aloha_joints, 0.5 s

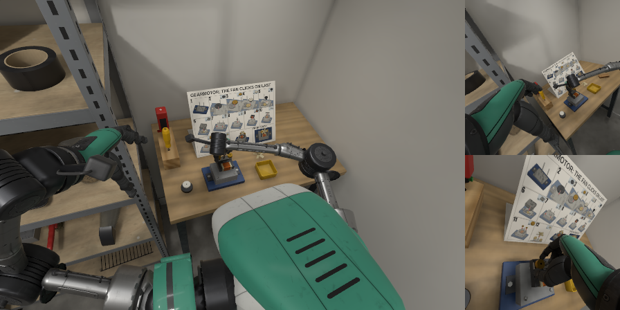R joints 108 15 -89 93 62 -100 99, 538 17 115, -1 0 -100, 91 -42 -1, 11, tips 15 28 124, 16 66 125, 6 44 74, -10 40 66, -21 40 59. L joints 120 71 -28 112 114 -110 52, 278 254 457, 14 -37 -92, -96 17 -22, 96, tips 15 12 123, 21 -106 124, 4 -106 125, -13 -107 122, -28 -104 102. Torso joints 213. Base. Camera -25 159 850, 59 -21 -77, -21 -97 11
[2.092, 1.246, -0.489, 1.950, 1.997, -1.918, 0.900, 1.00, 0.015, 0.012, 0.123, 0.021, -0.106, 0.124, 0.004, -0.106, 0.125, -0.013, -0.107, 0.122, -0.028, -0.104, 0.102, 1.879, 0.262, -1.550, 1.624, 1.083, -1.745, 1.724, 0.12, 0.015, 0.028, 0.124, 0.016, 0.066, 0.125, 0.006, 0.044, 0.074, -0.010, 0.040, 0.066, -0.021, 0.040, 0.059, 0.213, 0.000, 0.000, 0.000]

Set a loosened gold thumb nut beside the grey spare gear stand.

[2.092, 1.246, -0.489, 1.950, 1.997, -1.918, 0.900, 1.00, 0.015, 0.012, 0.123, 0.021, -0.106, 0.124, 0.004, -0.106, 0.125, -0.013, -0.107, 0.122, -0.028, -0.104, 0.102, 1.879, 0.263, -1.550, 1.624, 1.083, -1.745, 1.724, 0.00, 0.016, 0.044, 0.120, 0.018, 0.050, 0.121, 0.006, 0.044, 0.069, -0.010, 0.040, 0.061, -0.020, 0.041, 0.055, 0.213, 0.000, 0.000, 0.001]
